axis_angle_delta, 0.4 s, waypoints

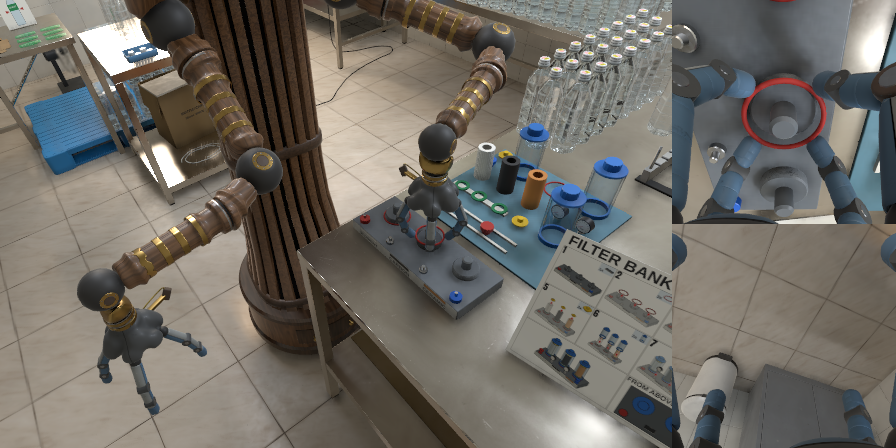R 625 -553 -7, 0 0 -100, 99 -17 0, 195, tips 0 -110 179, 109 0 179, 0 109 179, -109 0 179. L 644 193 72, 0 0 -100, -81 58 0, 74, tips 0 47 179, 47 0 179, 0 -47 179, -47 0 179. Base. Camera 1322 -325 924, -68 26 -69, 43 90 -8

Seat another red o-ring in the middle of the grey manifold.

right position: 0.0 0.0 0.0; middle: 0.0 0.0 0.0
left position: 0.0 0.0 -0.9; rotation: -0.97 0.26 -0.01 0.7; gripper: 7.2; thumb: 0.0 0.0 0.0; index: -0.2 0.0 0.0; middle: 0.0 0.1 -0.1; ring: 0.1 0.0 -0.1
base: 0.0 0.0 0.0
